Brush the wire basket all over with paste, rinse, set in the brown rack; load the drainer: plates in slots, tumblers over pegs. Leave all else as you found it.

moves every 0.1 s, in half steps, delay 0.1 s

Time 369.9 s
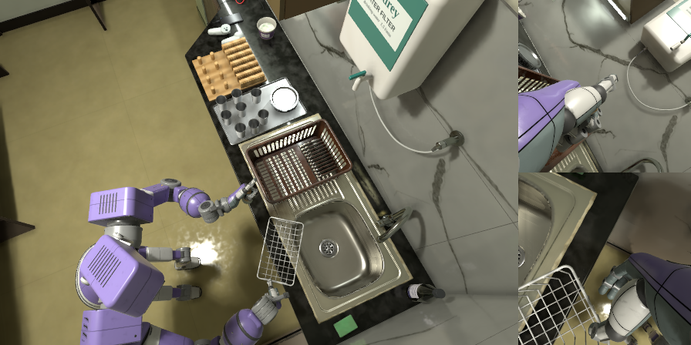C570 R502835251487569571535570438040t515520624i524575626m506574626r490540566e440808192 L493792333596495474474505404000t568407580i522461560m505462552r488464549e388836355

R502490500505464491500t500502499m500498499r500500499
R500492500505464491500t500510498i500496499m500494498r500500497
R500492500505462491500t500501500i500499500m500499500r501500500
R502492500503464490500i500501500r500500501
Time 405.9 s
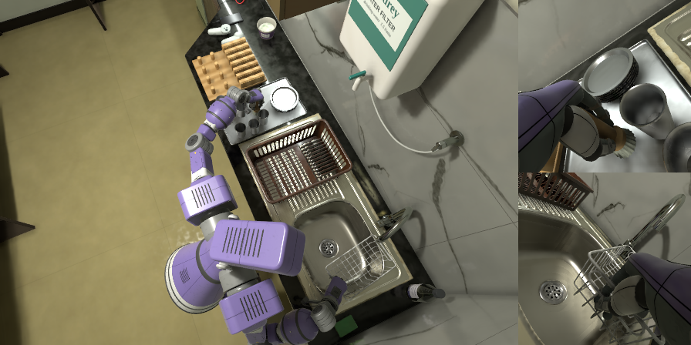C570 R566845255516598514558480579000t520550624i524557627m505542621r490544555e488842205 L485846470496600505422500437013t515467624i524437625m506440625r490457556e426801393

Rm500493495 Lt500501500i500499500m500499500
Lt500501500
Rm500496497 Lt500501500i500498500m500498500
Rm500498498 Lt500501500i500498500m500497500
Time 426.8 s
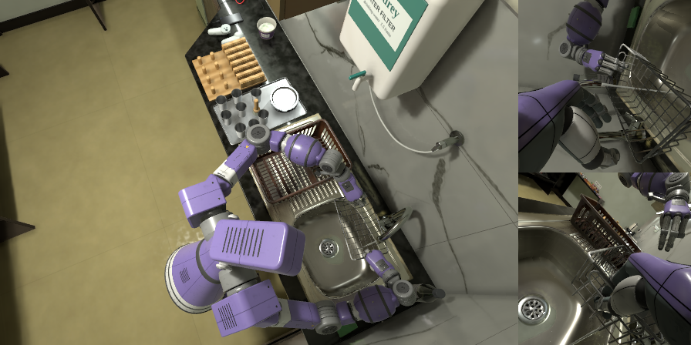C570 R601835280502595531447474581000t521549624i524557627m506542621r490544556e549810226 L590804339562577513476503597039t515480624i524426625m506426625r490460566e491775387

R523498507505500493500m499500500
R525498507505498491500
R525500507505498489500
R529498507507500489500m499496497
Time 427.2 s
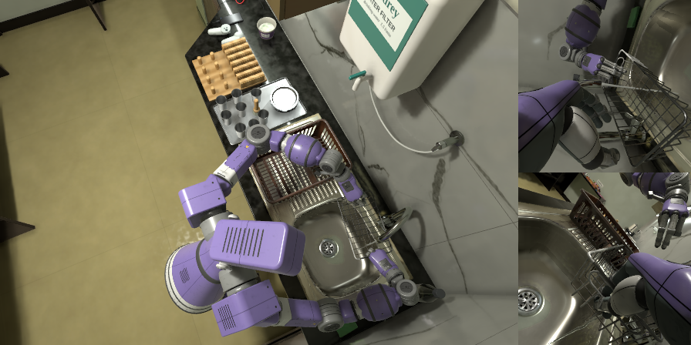C570 R607835282507594534445475580000t521549624i524557627m505543622r490544555e551807228 L590804339562577513476503597039t515480624i524426625m506426625r490460566e491775387

R527500507507500491500m499494496
R527498507507500491500m500492495
R527500507507500491500m500491494
R527498507507500491500m500496498
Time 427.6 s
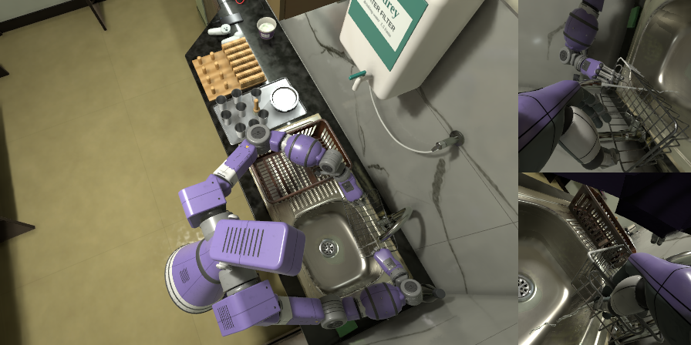C570 R613835283514592538444476579000t520549624i524557627m505542621r490544555e554803231 L590804339562577513476503597039t515480624i524426625m506426625r490460566e491775387

R525498507505500491500m500496497
R521498505503498494500m500494496
R517496504502496498500m500489491
R510494503m500490492
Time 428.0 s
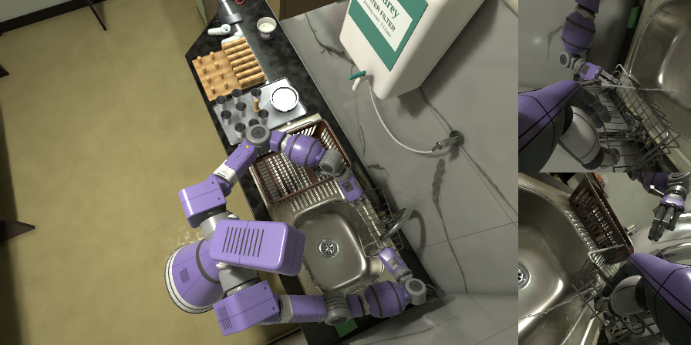C570 R618835285517590540441477578000t520549624i524556627m505542621r490544555e557796235 L590804339562577513476503597039t515480624i524426625m506426625r490460566e491775387

R504494501500498502500m500494495
Rm500497498
hold
R500498498500500500500m500494496
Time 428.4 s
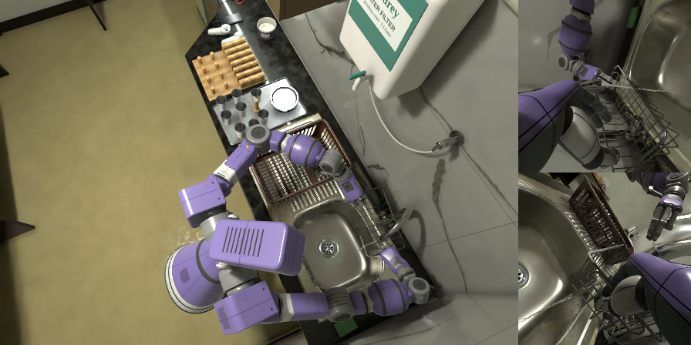C570 R618835285516591539441477577000t520549624i524556627m504542621r490544555e558793237 L590804339562577513476503597039t515480624i524426625m506426625r490460566e491775387

Rm500491493
R500498500
Rm500494495
Rm500496497
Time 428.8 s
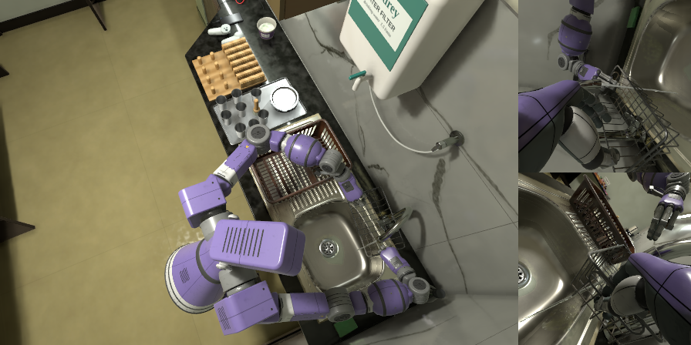C570 R618834285516591539441477577000t520549624i524556627m505542621r490544555e558793237 L590804339562577513476503597039t515480624i524426625m506426625r490460566e491775387

Rm500497498
Rm500495497
Rm500492494
Rm500490492
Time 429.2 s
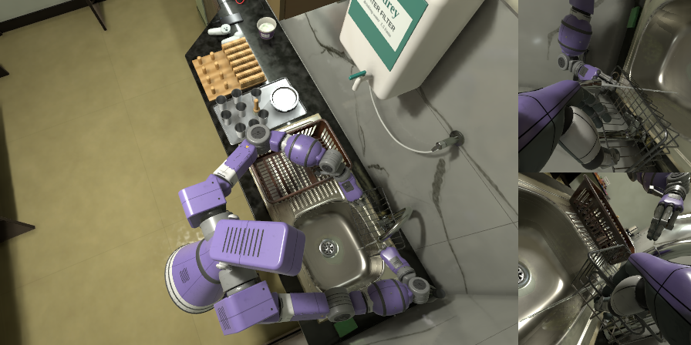C570 R618834285516591539441477577000t520549624i524556627m505542621r490544555e558793237 L590804339562577513476503597039t515480624i524426625m506426625r490460566e491775387

Rm500493495
Rm500496497
hold
hold
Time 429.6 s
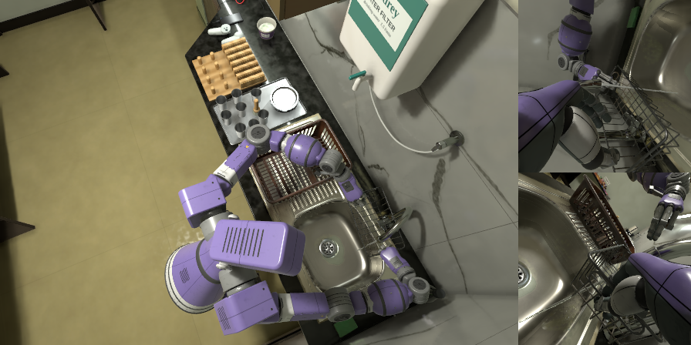C570 R618834285516591539441477577000t520549624i524556627m505542621r490544555e558793237 L590804339562577513476503597039t515480624i524426625m506426625r490460566e491775387

Rm500493495
hold
hold
Rm500495496
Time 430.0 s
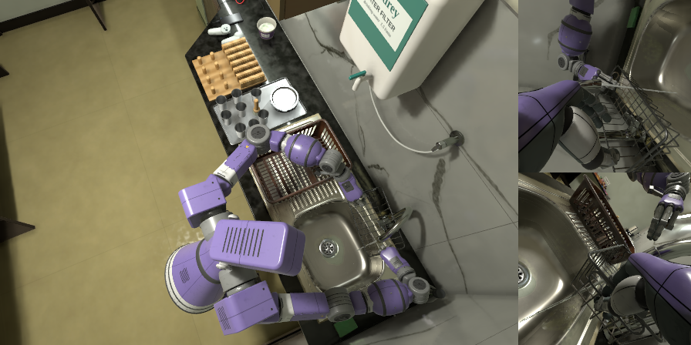C570 R618834285516591539441477577000t520549624i524556627m505542621r490544555e558793237 L590804339562577513476503597039t515480624i524426625m506426625r490460566e491775387

Rm500495497
hold
Rm500494496
Rm500494495
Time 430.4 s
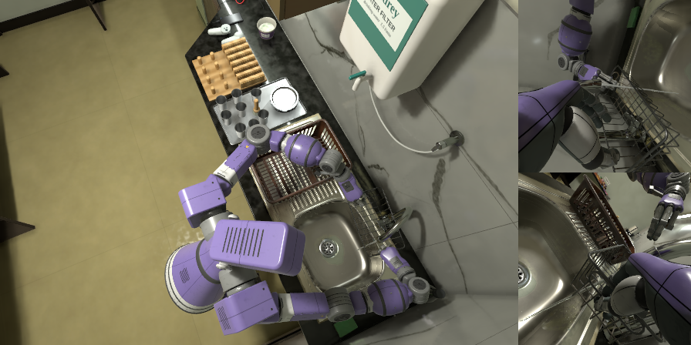C570 R618834285516591539441477577000t520549624i524556627m505542621r490544555e558793237 L590804339562577513476503597039t515480624i524426625m506426625r490460566e491775387

hold
Rm500495496
hold
hold
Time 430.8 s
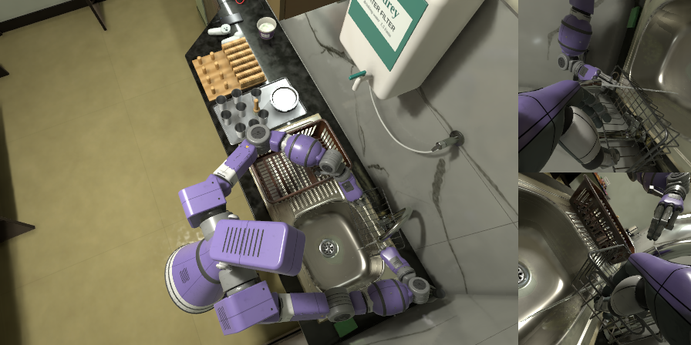C570 R618834285516591539441477577000t520549624i524556627m505542621r490544555e558793237 L590804339562577513476503597039t515480624i524426625m506426625r490460566e491775387

hold
hold
hold
hold
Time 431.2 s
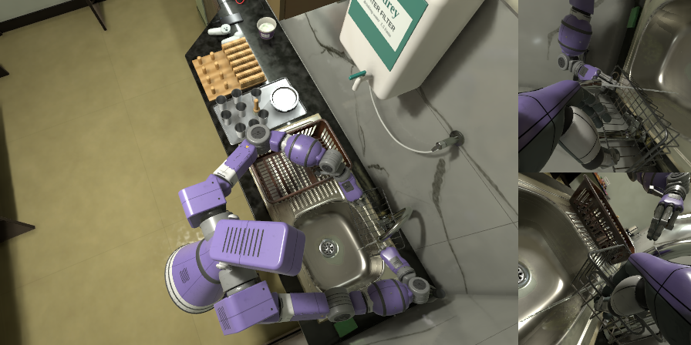C570 R618834285516591539441477577000t520549624i524556627m505542621r490544555e558793237 L590804339562577513476503597039t515480624i524426625m506426625r490460566e491775387

hold
hold
hold
hold
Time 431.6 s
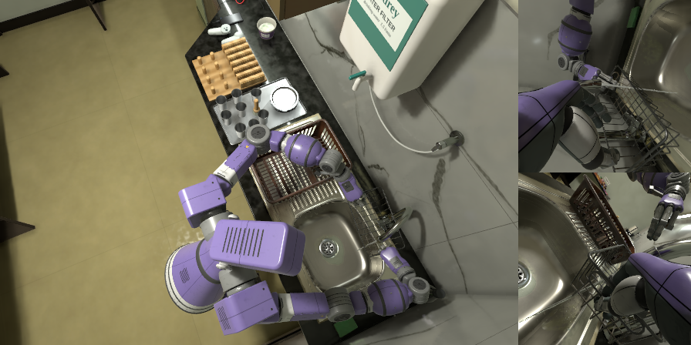C570 R618834285516591539441477577000t520549624i524556627m505542621r490544555e558793237 L590804339562577513476503597039t515480624i524426625m506426625r490460566e491775387

hold
hold
hold
hold
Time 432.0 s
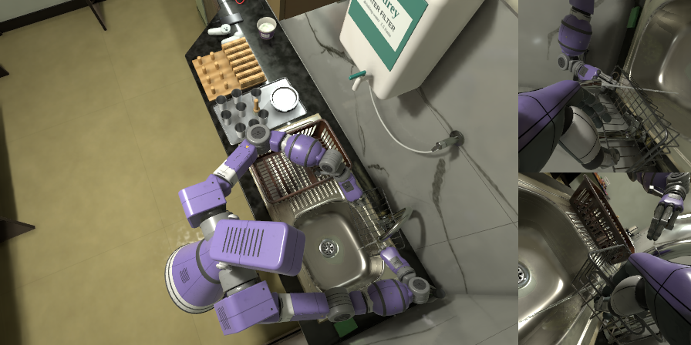C570 R618834285516591539441477577000t520549624i524556627m505542621r490544555e558793237 L590804339562577513476503597039t515480624i524426625m506426625r490460566e491775387

hold
hold
hold
hold
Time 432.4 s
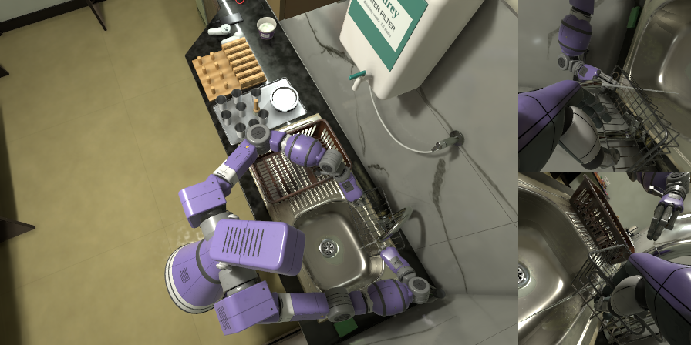C570 R618834285516591539441477577000t520549624i524556627m505542621r490544555e558793237 L590804339562577513476503597039t515480624i524426625m506426625r490460566e491775387

hold
hold
hold
hold
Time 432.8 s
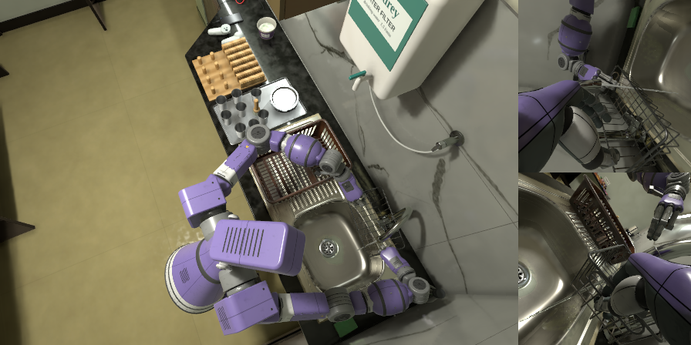C570 R618834285516591539441477577000t520549624i524556627m505542621r490544555e558793237 L590804339562577513476503597039t515480624i524426625m506426625r490460566e491775387

hold
hold
hold
R487500494500502504500
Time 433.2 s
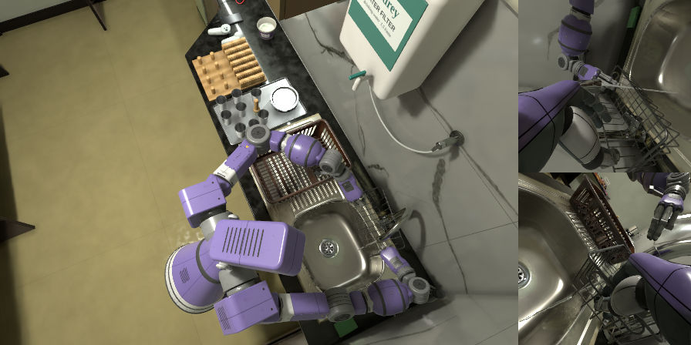C570 R618834285516591539441477577000t520549624i524556627m505542621r490544555e558793237 L590804339562577513476503597039t515480624i524426625m506426625r490460566e491775387

R472502487499506506500
R451504482499510508500
R435504478497512510500
R425504477497512512500
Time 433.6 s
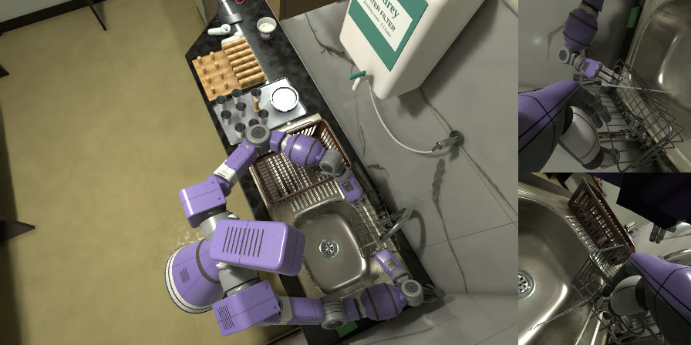C570 R609836281513593535447477582000t520549624i524556627m505542621r490544555e550809227 L590804339562577513476503597039t515480624i524426625m506426625r490460566e491775387

R421502481497514512500
R420504486498514514500
R422506489500512514500
R428508491499508510500
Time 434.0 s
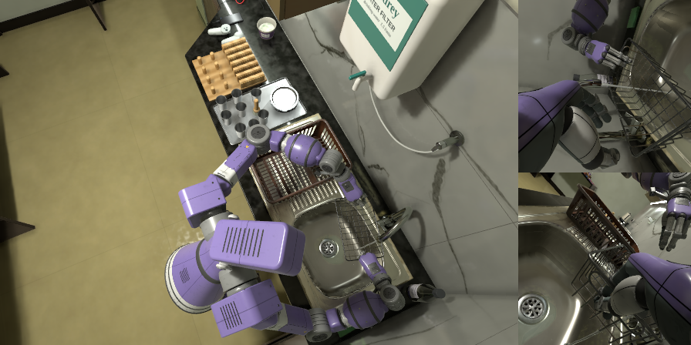C570 R592837278508595531458475587000t520549624i524556627m505542621r490544555e539821216 L590804339562577513476503597039t515480624i524426625m506426625r490460566e491775387

R438514489499504508500
R452522488500496504500
R462528485500488502500
R468530482502486500500
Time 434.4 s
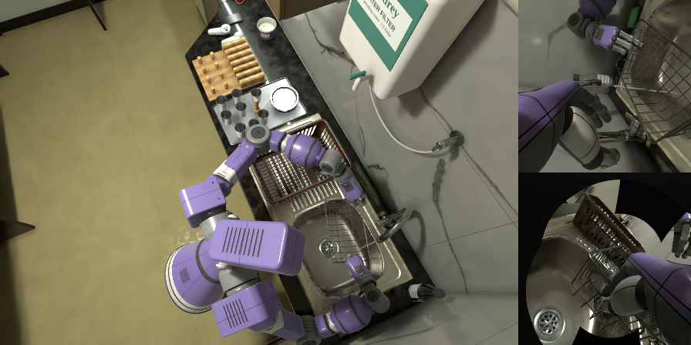C570 R580841275505595529458475587000t520549624i524556627m505542621r490544555e531826211 L590804339562577513476503597039t515480624i524426625m506426625r490460566e491775387

R472530481502486498500
R476524485500488500500
R485514490500492500500
R493506495
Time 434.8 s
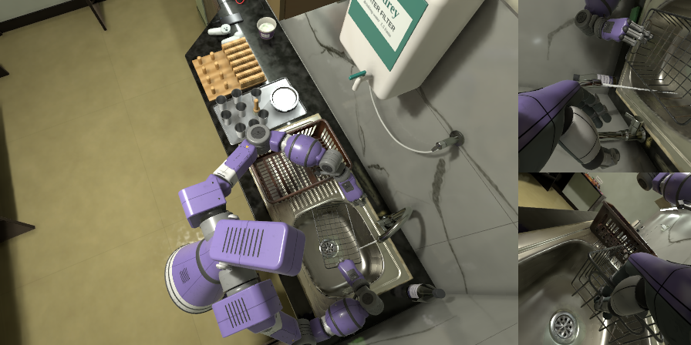C570 R575847272503596529450476583000t520549624i524556627m505542621r490544555e528828208 L590804339562577513476503597039t515480624i524426625m506426625r490460566e491775387

hold
hold
hold
L519522488502500500500
